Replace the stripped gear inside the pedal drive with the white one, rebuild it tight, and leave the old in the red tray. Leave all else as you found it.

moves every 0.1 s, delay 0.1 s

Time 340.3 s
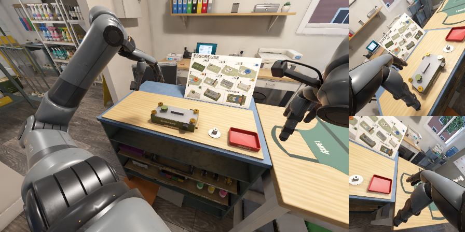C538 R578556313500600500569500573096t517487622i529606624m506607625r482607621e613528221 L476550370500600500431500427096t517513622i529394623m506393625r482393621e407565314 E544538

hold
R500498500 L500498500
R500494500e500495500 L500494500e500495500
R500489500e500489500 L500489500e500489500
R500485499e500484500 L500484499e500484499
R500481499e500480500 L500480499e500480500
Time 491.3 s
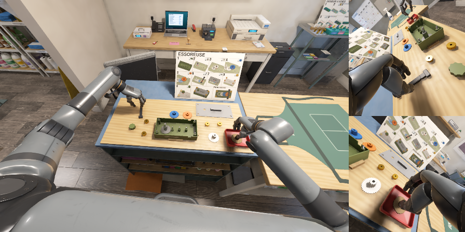C553 R578637328500600500503500600031t517523623i526570624m506571624r487541562e611599220 L444642379500600500400500492025t517474624i525432624m506433625r487460567e407585294 E506553

R457504501500494500500r500500503
R465504501500495501500
R476503501500497501500
R488502500
R497501500500499500500
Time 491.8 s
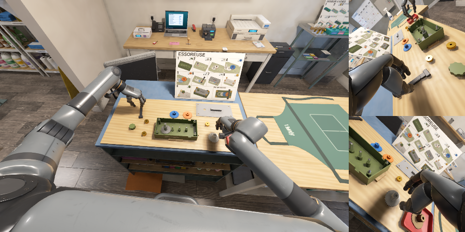C553 R558638329500600500494500600032t517523623i526571625m506571624r487540567e606604228 L444642379500600499400500492025t517474624i525432624m506433625r487460567e407585294 E506553

hold
hold
R499502500
R497507501
R495515503
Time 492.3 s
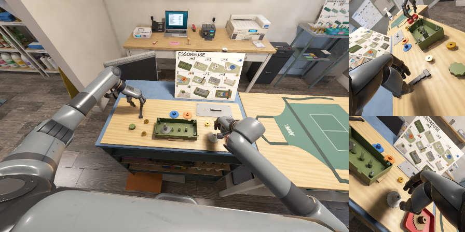C553 R557639329500600500493500600032t517522623i526571625m506571624r487540567e605605228 L444642379500600499400500492025t517474624i525432624m506433625r487460567e407585294 E506553

R494522504
R496520503
R498515501
R500508499
R500503499
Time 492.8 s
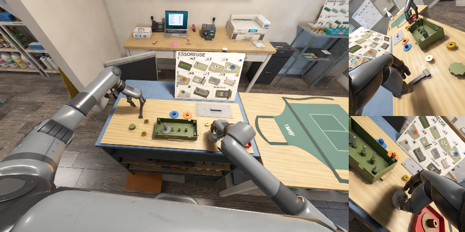C553 R555648330500600500493500600032t517522623i526571625m506571624r487540567e602607228 L444642379501600499400500492025t517474624i525432624m506433625r487460567e407585294 E506553

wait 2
Rt500502500i500498500m500498500
Rt500504500i500495500m500496500
Rm500496500
Rt500503500i500495500m500495500
Rt500503500i500495500m500496500
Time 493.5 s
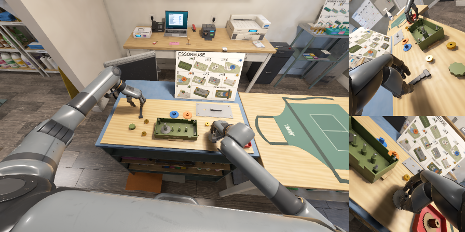C553 R555649330500600500493500600025t517526623i525567625m506567624r487540567e602607228 L444642379501600499400500492025t517474624i525432624m506433625r487460567e407585294 E506553

Ri500495500m500495500
Rt500503500i500495500m500495500
R500500500500499501500t500503500i500495500m500495500
Rt500503500i500495500m500495500
R500500500500500500500t500503500i499495500m500495500
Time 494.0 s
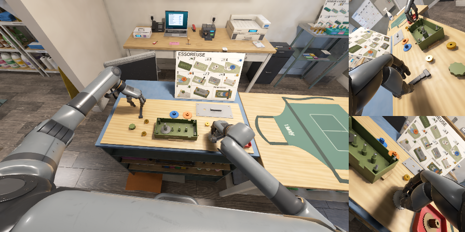C553 R555649330499600500492500600015t517529623i525560625m506560624r487540567e602607228 L444642379501600499400500492025t517474624i525432624m506433625r487460567e407585294 E506553

Rt500499500i500499500m500499500
Rt501506499i500497499m500498499r500500499
Rt501513496i500495497m500496497r500500497
R500499500t502517495i499493497m500494497
R500490500t501515495r500500497
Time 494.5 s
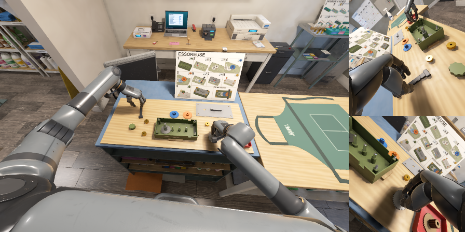C553 R555649330499600500492500600011t517530623i524558625m506558624r487540566e602607228 L444642379501600499400500492025t517474624i525432624m506433625r487460567e407585294 E506553

R499480500t501514496i499491497m500493497r500500497
R495473500r500500497
R489469502r500500497
R476473505500499500500r500500497
R464480507500498500500
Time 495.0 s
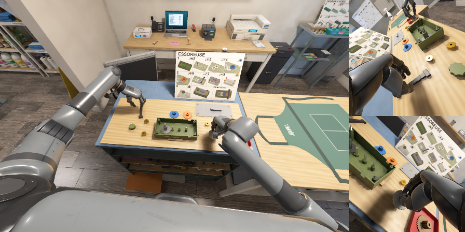C553 R553638331499600500492500600010t517531623i525558624m506557624r487540561e603607232 L444642379500600499400500492025t517474624i525432624m506433625r487460567e407585294 E506553

R456487509500497500500r500501497
R452491510500496500500
R450493510500497500500
R450495510500497500500e474505535
R451496509500496500500m500494498r500501499
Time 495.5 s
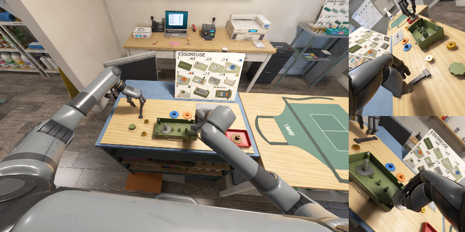C553 R529631335499600500487500599010t517531623i525558624m506557624r487541557e591612249 L444642379500600499400500492025t517474624i525432624m506433625r487460567e407585294 E506553

R453497509500497500500
R457499508500497501500
R462501507
R470506506501498500500
R478511504501498500500
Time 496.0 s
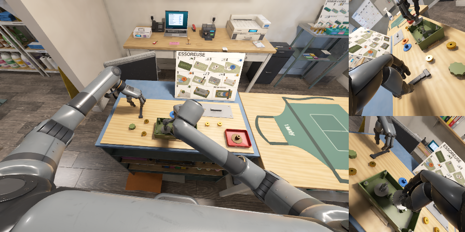C553 R504630340499600499481500598010t517531623i525558624m506557624r486542556e576612264 L444642379500600499400500492025t517474624i525432624m506433625r487460567e407585294 E506553

R488515502500499501500
R497516500
R501510500
R501503500
hold
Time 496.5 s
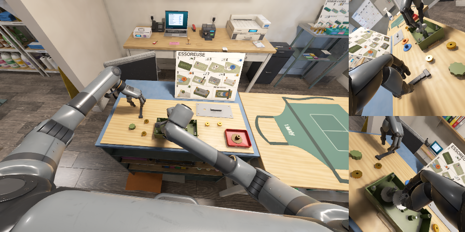C553 R498637341499600500480500598010t517531623i525558624m506557624r486542556e573613265 L444642379500600499400500492025t517474624i525432624m506433625r487460567e407585294 E506553

hold
hold
R500502500
R500504500
R500505499
R500505499
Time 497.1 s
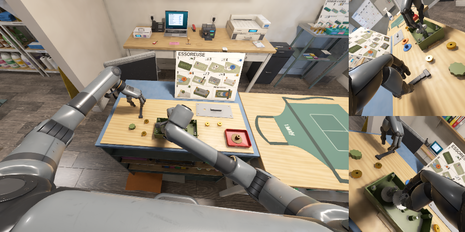C553 R498638341499600500480500598010t517531623i525558624m506557624r486542556e573613264 L444642379501600499400500492025t517474624i525432624m506433625r487460567e407585294 E506553

R500505500
R500505500
R500505499
R500505499
R500505500
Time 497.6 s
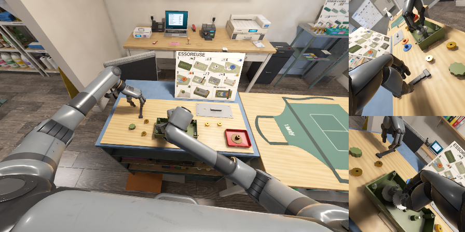C553 R498640341499600500480500598010t517532623i525558624m506557624r486542556e573614263 L444642379501600499400500492025t517474624i525432624m506433625r487460567e407585294 E506553

R500505500
R500504500
R500504500t503514496m500493497r500501500
R500505499
R500505499
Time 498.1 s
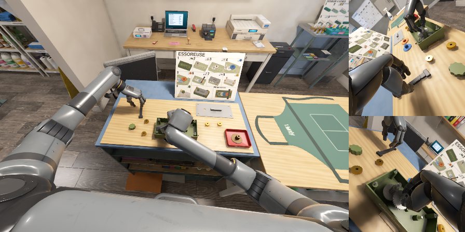C553 R498643341499600500480500598010t517532623i525558624m506557624r486542556e573614263 L444642379501600499400500492025t517474624i525432624m506433625r487460567e407585294 E506553

R500505500
R500505500
hold
hold
hold
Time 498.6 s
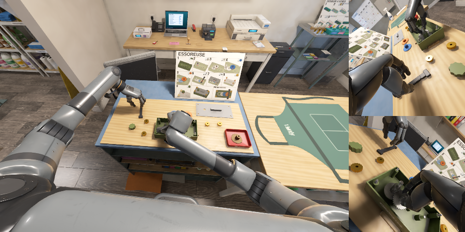C553 R498646341499600500480500598010t518531623i525558625m506557624r486543556e573614262 L444642379501600499400500492025t517474624i525432624m506433625r487460567e407585294 E506553

Rt500507498i500496498m500497498e503498503
Rt499500500i500499500m500499500
Rt500499500i500501500m500501500
R500498499t500499500i500502500m500502500
R500490499t501498500i500502500m500502500
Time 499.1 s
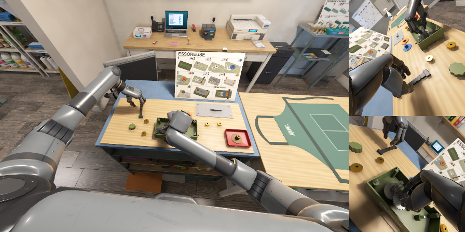C553 R498645341499600500480500598013t517530623i525560625m506558625r486543556e574614263 L444642379501600499400500492025t517474624i525432624m506433625r487460567e407585294 E506553

R500481501t500498500i500503500m500503500
R501472506t500492500i501510500m500512500r500498504
R503471514500499499500r500497506
R504484528500497499500t499496500m500508500r500497507
R507500541500496500500r500499506
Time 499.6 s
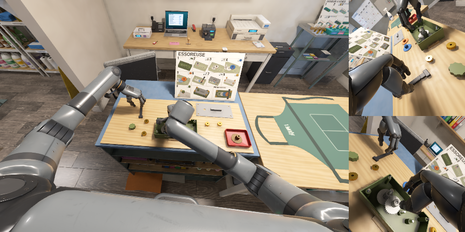C553 R499634346500600500478500598030t517523623i526569625m506570625r487541561e573612267 L444642379501600500400500492025t517474624i525432624m506433625r487460567e407585294 E506553

R508509547500496500500r500500504
R508513545500496500500r500500503
R507512536501497501500
R505508525501498501500r500500501
R502504512
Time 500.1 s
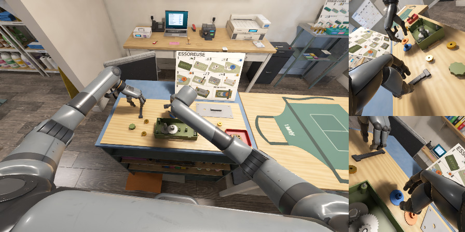C553 R502639368500600499472501596031t517523623i526571625m506570625r487540566e570605278 L444642379500600499400500492025t517474624i525432624m506433625r487460567e407585294 E506553

hold
hold
hold
R499504500
R497508501
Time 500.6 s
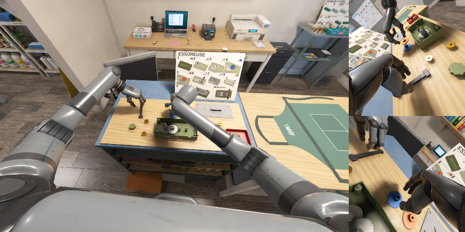C553 R502640370500600500471500596031t517523623i526571625m506570625r487540567e569604280 L444642379501600499400500492025t517474624i525432624m506433625r487460567e407585294 E506553

R495516501
R494522501
R496521501
R498515500
R500508500
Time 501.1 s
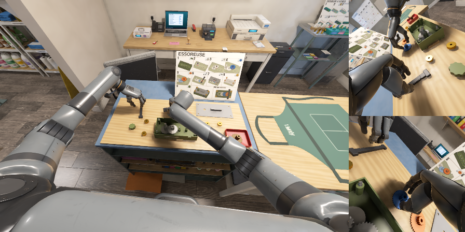C553 R500649371500600500471500596031t517523623i526571625m506570625r487540567e567605279 L444642379501600499400500492025t517474624i525432624m506433625r487460567e407585294 E506553

R500503500
hold
R500500499
Rt500502500i500497500m500497500
R500499500t500505500i500495500m500495500
Rm500495500e503498502
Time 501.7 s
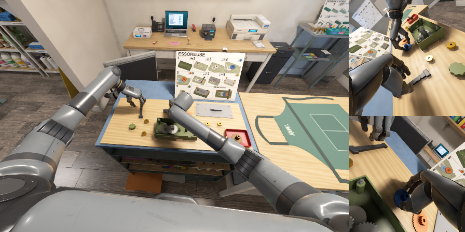C553 R500651370500600500471500596031t517523623i526570625m506570625r487540567e566606278 L444642379501600499400500492025t517474624i525432624m506433625r487460567e407585294 E506553

R500499500t500504500i500495500m500495500
Rt500503500i500495500m500495500
Rt500503500i500495500m500495500
Rt500504500i500495500m500495500
Rt500504500i500495500m500495500
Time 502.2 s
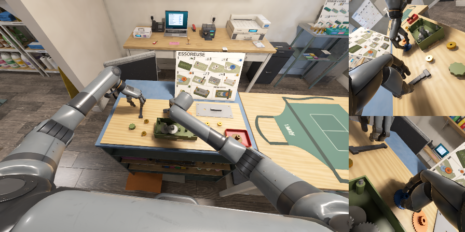C553 R500650370500600500471500596017t517529623i525563625m506562625r487540567e567605279 L444642379501600499400500492025t517474624i525432624m506433625r487460567e407585294 E506553

Rt500504500i499495500m500495500
Rt500501500i500499500m500499500
R500500499t501507498i500497499m500497498r500500499
Rt501513496i500495498m500495497r500500497
Rt502516495i499492497m500492496
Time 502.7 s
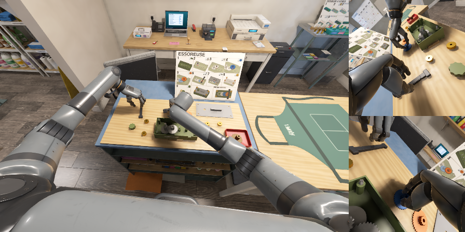C553 R500650370500600500471500596011t517531624i525559625m506559625r487540566e567605279 L444642379501600499400500492025t517474624i525432624m506433625r487460567e407585294 E506553

Rr500500497
R500498500t502515495i499491497m500491496r500500497
R500490500r500500497
R500481499r500500497
R501473495
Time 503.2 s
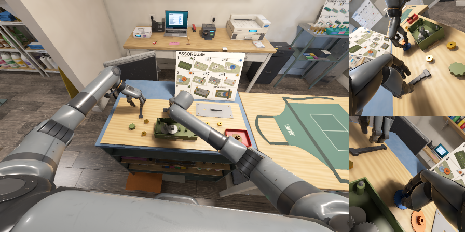C553 R500647370500600500471500596009t517532623i525558625m506558625r487540561e567605279 L444642379501600499400500492025t517474624i525432624m506433625r487460567e407585294 E506553

R503468489500501500500t501515495r500501497
R506473475500502500500
R510482462500503499500
R511489456500504499500m500492497r500501498
R512494455500504500500
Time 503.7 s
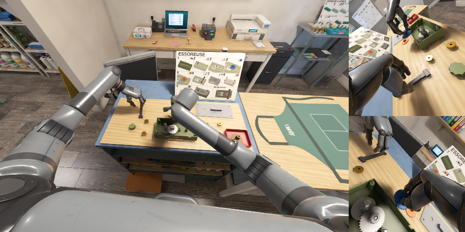C553 R503634357500600501475499597009t517532623i525558625m506558625r487541558e573607275 L444642379501600499400501492025t517474624i525432624m506433625r487460567e407585294 E506553

R511500459499503500500e516510474
R508505466499503500500e513507478
R504512480
R502516492
R500511498
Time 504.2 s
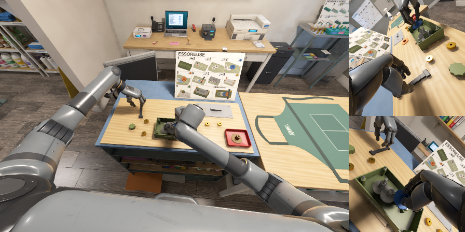C553 R507636341499600501480499598009t517532623i525558625m506558625r487542557e580613261 L444641379501600499400501492025t517474624i525432624m506433625r487460567e407585294 E506553

hold
R500500500
hold
R500500500
R500502501
R499504501499500500500
R499505500
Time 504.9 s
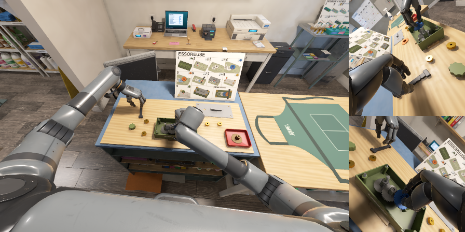C553 R507639341500600500480500598009t517532623i525558625m506558625r487542557e580613260 L444642379501600499400500492025t517474624i525432624m506433625r487460567e407585294 E506553

R500505500
R500506500
R500506500
R500505500
R500505500
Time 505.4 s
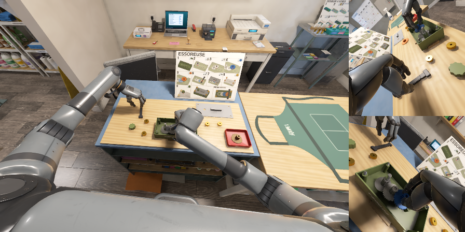C553 R507642341500600499480500598009t517532623i525558625m506558625r487542557e580613260 L444642379500600499400500492025t517474624i525432624m506433625r487460567e407585294 E506553

R500505500
R500505499
R500506499
R501506500
hold
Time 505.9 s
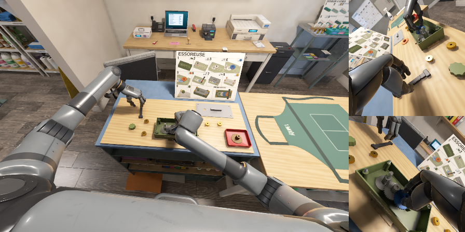C553 R507645341500600500480500598009t517532623i525558625m506558625r487542557e580614259 L444642379501600499400500492025t517474624i525432624m506433625r487460567e407585294 E506553

hold
R500501500t500511497i500494498m500494497r500501500
Rt500504499i500498499m500498499
Rt500499500i500501500m500501500r500499500
R500499500t500499500r500499500
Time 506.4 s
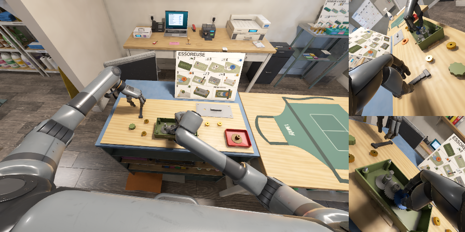C553 R507645341500600500480500598010t517532623i525558625m506558625r486543556e580614259 L444642379501600500400500492025t517474624i525432624m506433625r487460567e407585294 E506553

R500489500t500499500i500502500m500502500
R501478501t500498500i500503500m500503500
R505471508t500495500i501508500m500508500r500500502
R510472517t500491500i501510500m500511500r500499505
R518487530t500494500r500499507
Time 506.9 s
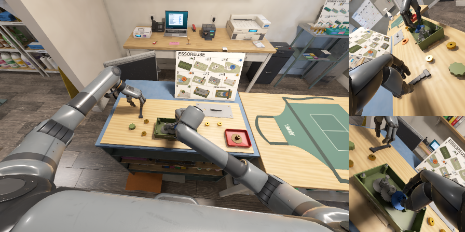C553 R508637342499600500480500598018t517528623i525563625m506562625r487542557e580613261 L444642379501600499400500492025t517474624i525432624m506433625r487460567e407585294 E506553

R525503541t500497500m500504500r500499506
R526512544r500500505e506488516
R524514540e505488515
R520513531501500500500r500500502
R514510521
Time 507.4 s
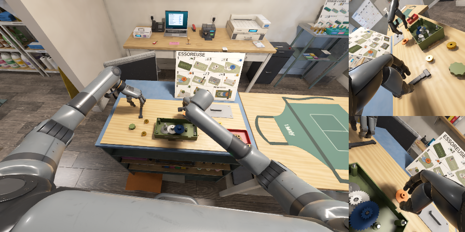C553 R520638362500600499480501598032t517523623i526571625m506570625r487540565e582607270 L444642379500600499400500492025t517474624i525432624m506433625r487460567e407585294 E506553

R507505511r500500501
hold
R500500500
hold
R500501500
R498504500
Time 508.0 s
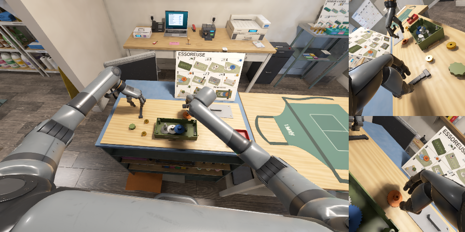C553 R524641369500600500479500598032t517523623i526571625m506570625r487540567e582606272 L444642379501600499400500492025t517474624i525432624m506433625r487460567e407585294 E506553

R495508501
R493515502
R493521502
R495521501
R498516500
